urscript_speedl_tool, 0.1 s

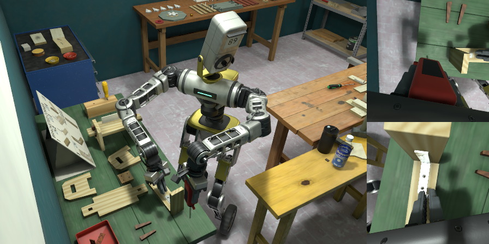R -73 1092 887, 26 94 -20, -57 -2 -82, 7. L 42 933 737, -8 100 -3, -40 0 92, 42. Base. Camera 1988, 1 63 78, 100 -1 0

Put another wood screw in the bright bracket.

speedl(in_tool([0.089, -0.007, 0.090, 0.09, -0.08, -0.15]), a=5) # right
rq_move(245) # right
speedl(in_tool([0.000, 0.000, 0.000, 0.00, 0.00, 0.00]), a=5) # left
rq_move(181) # left
set_base([0.000, 0.000, 0.00])
